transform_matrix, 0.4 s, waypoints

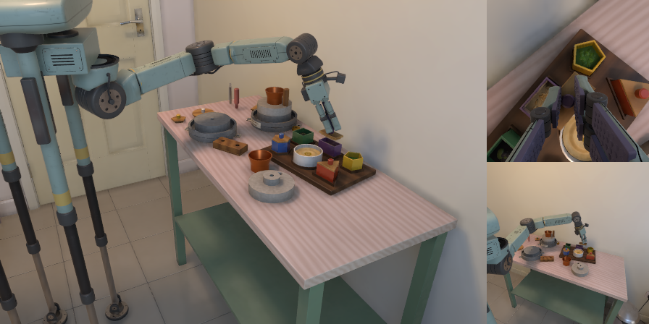R 900 -81 139, 40 -17 -90, -37 -93 1, 14. Base. Camera 475 -1202 650, 12 87 -48, 99 -14 0
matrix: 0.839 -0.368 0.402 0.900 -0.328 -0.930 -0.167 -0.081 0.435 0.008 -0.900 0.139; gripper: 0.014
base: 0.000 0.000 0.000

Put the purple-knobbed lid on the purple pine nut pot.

matrix: 0.837 -0.363 0.410 0.916 -0.325 -0.932 -0.161 -0.041 0.441 0.001 -0.898 0.111; gripper: 0.005
